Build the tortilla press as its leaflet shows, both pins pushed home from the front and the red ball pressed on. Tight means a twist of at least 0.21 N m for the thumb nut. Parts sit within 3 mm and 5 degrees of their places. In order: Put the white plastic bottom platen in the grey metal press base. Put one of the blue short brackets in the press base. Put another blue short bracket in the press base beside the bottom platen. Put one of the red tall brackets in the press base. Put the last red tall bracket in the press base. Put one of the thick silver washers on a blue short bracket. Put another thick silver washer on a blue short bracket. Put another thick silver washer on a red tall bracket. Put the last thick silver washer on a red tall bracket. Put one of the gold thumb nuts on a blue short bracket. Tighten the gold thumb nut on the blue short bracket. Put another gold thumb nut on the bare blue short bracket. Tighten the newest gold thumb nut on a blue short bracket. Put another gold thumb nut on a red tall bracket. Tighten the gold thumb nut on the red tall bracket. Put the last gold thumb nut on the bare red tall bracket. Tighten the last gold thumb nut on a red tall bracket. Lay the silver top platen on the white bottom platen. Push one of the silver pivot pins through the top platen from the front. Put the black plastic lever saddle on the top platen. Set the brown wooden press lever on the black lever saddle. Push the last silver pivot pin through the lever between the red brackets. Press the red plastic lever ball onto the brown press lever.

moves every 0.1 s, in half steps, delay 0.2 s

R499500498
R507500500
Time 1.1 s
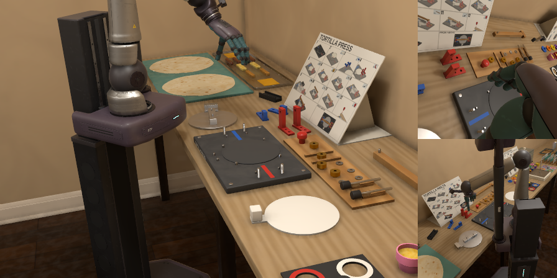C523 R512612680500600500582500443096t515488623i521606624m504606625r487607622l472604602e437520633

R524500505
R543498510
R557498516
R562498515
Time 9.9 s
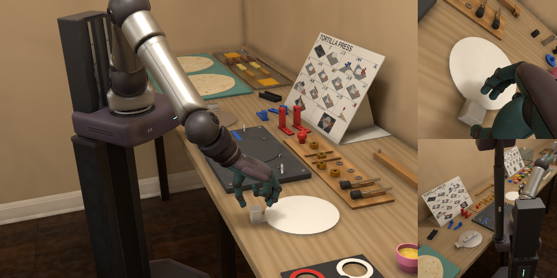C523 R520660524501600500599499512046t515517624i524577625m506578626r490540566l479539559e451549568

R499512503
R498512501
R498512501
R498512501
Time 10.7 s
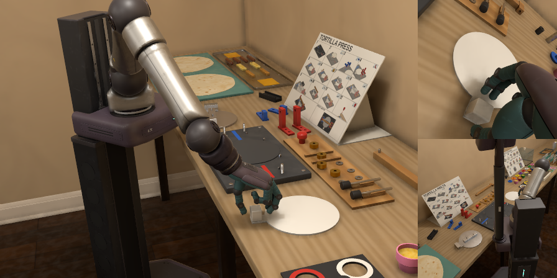C523 R520664524501600500599499512046t515517624i524577625m506578626r490540566l479539559e451552565

R499510503
hold
hold
hold
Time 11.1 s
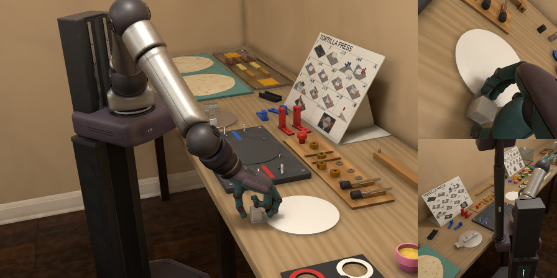C523 R520667524501600500599499512046t515517624i524577625m506578626r490540566l479539559e451553564

R498500501t500505500i500495500m500494499
hold
Ri500495500m500495500
Rt500503500i500495500m500496500
Rt500503500i500496500m500496500
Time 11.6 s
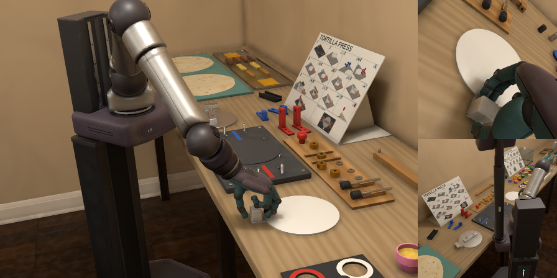C523 R520667524501600500599499512037t515521624i524573625m506572625r490540566l479539559e451554564

Ri500495500m500495500
Rt500503500i500495500m500496500
Rt500503500i500495500m500496500
Rt500503500i500495500m500495500
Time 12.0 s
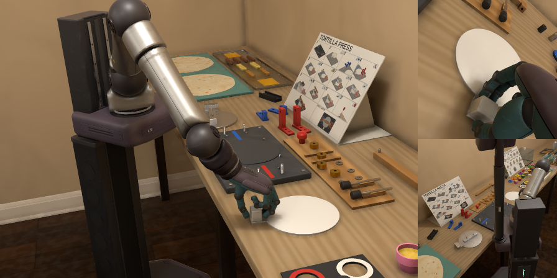C523 R520667524501600500599499512029t515523624i524567625m506567625r490540566l479539559e451554564

Rt500503500i500495500
Rt500499500i500501500m500498500
Rt500508499i499497499m500498499r500500499
Rt501517495i499493497m500494497r500500497l500500497
Rt502524493i498489496m500491496l501500497
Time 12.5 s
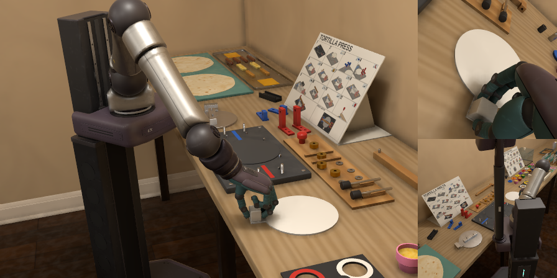C523 R520667524501600500599499512024t515524624i524564626m506563625r490540566l479539559e451554564

Rt502522493r500500497
Ri498488497m499489496r500500497l501501498
Rr500500497l501501498
Rr500500497l500500498
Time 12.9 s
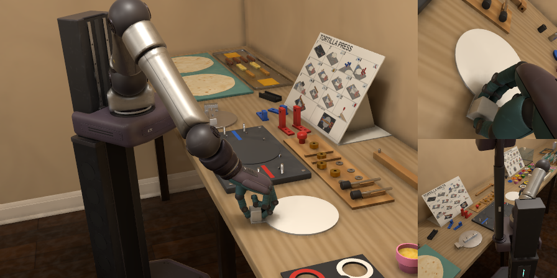C523 R520667524501600500599499512021t515527624i523563625m506563625r490540563l479539556e451554564

Rr500500497l500500498
hold
R499488503t502522493r500501497l500501498
R499472503
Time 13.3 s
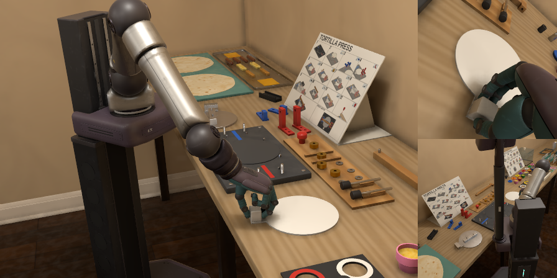C523 R520667524501600500599499512020t515527624i523562626m506562625r490540559l479540554e451554564

R498446501
R494420501r499501499l500501499
R476402498
R446396494
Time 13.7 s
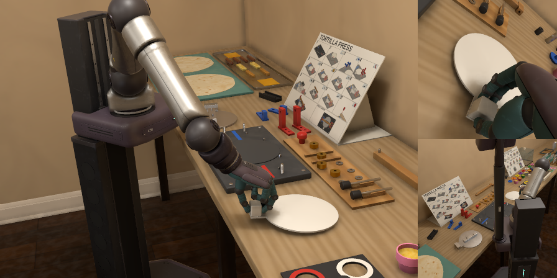C523 R520660524500600500599500512020t515528624i523563626m506563626r490541557l478541552e450549567

R414410487r500501499
R389432483e448458539
R374458482
R366478482
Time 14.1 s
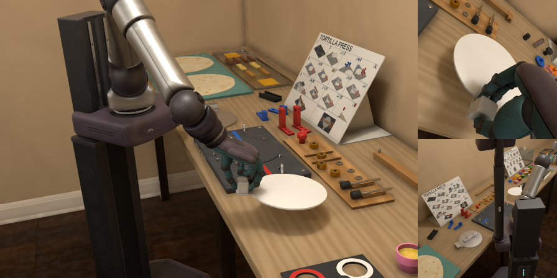C523 R510645522500600500599500512020t515528624i523563626m506563626r490542556l478542551e445542574

R367490481
R376496481
R394496484
R412498488
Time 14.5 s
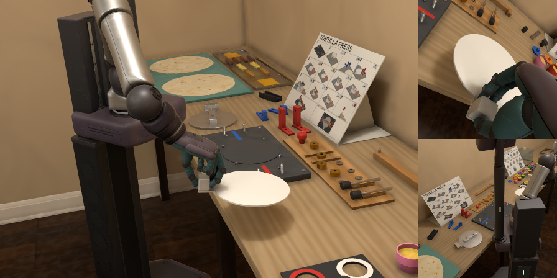C523 R488642519500600500599500512020t515528624i523563626m506563626r490542556l478542551e436538578

R436498493
R463498496
hold
hold
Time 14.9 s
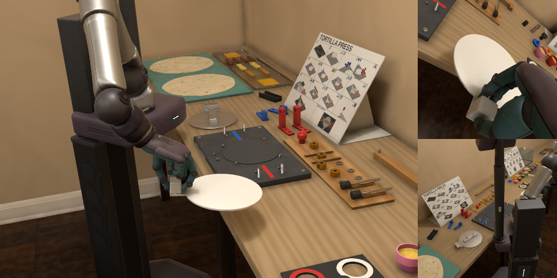C523 R473642517500600500599500512020t515528624i523563626m506563626r490542556l478542551e429537578

hold
hold
R499498503 B498500505
B495501515
B491502527
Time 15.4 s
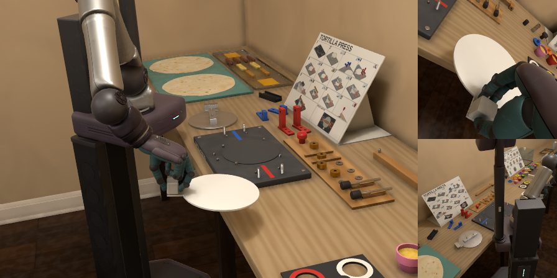C523 R473642517500600500599500512020t515528624i523563626m506563626r490542556l478542551e429537578

Rt502520494i498487495m500488494r500501500 B487503537
B483504547
B480504556
B478504564
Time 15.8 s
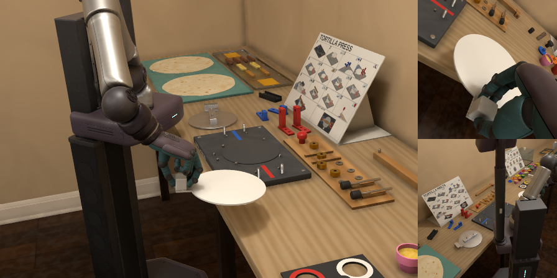C523 R478642523500600500598500519020t515528624i523563626m506563626r490542556l478542551e431537581

B475504571
B473505577
B472505581
R499498503499500498500 B471505583
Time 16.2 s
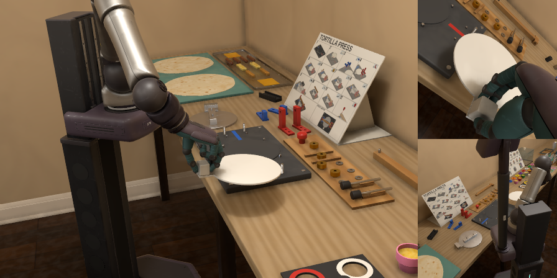C523 R491642541500600500593500536020t515527624i523563626m506563625r490543556l478542551e434537590

R498498501 B471505584
B471505584
B472505582
B472505578
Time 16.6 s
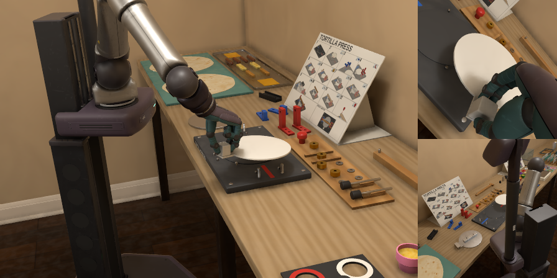C523 R504642569500600500582500557020t515527624i523563626m506563625r490543556l478542551e436537603

R498498501 B474504572
B477504566
B480504559
B483504550
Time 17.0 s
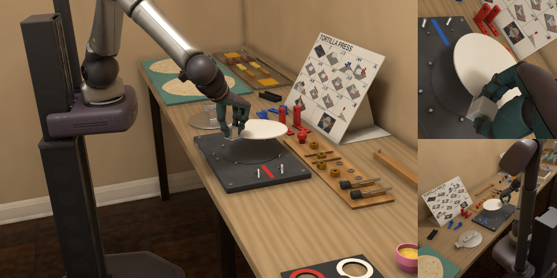C523 R508642597500600500567500574020t515527624i523563626m506563625r490543556l478542551e435537615

B486503540
B490502530
B494501519
B497501508
